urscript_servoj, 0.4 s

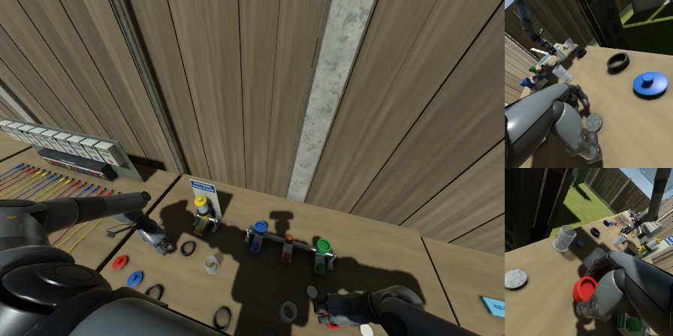R joints 20 82 -75 131 82 -30 -63, 261 -197 70, 1 0 -100, -17 99 0, 45, tips 16 15 123, 26 76 124, 6 77 125, -15 70 121. L joints 19 78 -64 72 135 -63 -132, 301 492 20, -1 -2 -100, 18 98 -2, 30, tips 18 -14 108, 27 -78 109, 6 -44 75, -13 -40 67. Torso joints 834. Base. Camera 128 24 774, 70 21 -68, 29 -96 0
servoj([0.3565, 1.4385, -1.3071, 2.2803, 1.4363, -0.5254, -1.0954]) # right
rq_move(135) # right
set_thumb([0.016, 0.015, 0.123]) # right
set_index([0.026, 0.076, 0.124]) # right
set_middle([0.006, 0.077, 0.125]) # right
set_ring([-0.015, 0.070, 0.121]) # right
servoj([0.3335, 1.3691, -1.1255, 1.2590, 2.3638, -1.1039, -2.3113]) # left
rq_move(176) # left
set_thumb([0.018, -0.014, 0.108]) # left
set_index([0.027, -0.078, 0.109]) # left
set_middle([0.006, -0.044, 0.075]) # left
set_ring([-0.013, -0.040, 0.067]) # left
set_torso([0.834])
set_base([0.000, 0.000, 0.0000])

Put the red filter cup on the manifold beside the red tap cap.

servoj([0.4785, 1.2629, -1.2421, 2.2098, 1.3655, -0.6389, -0.8423]) # right
rq_move(175) # right
set_thumb([0.018, 0.031, 0.121]) # right
set_index([0.025, 0.067, 0.123]) # right
set_middle([0.006, 0.069, 0.123]) # right
set_ring([-0.015, 0.069, 0.121]) # right
set_index([0.026, -0.077, 0.109]) # left
set_base([0.000, 0.000, 0.0005])
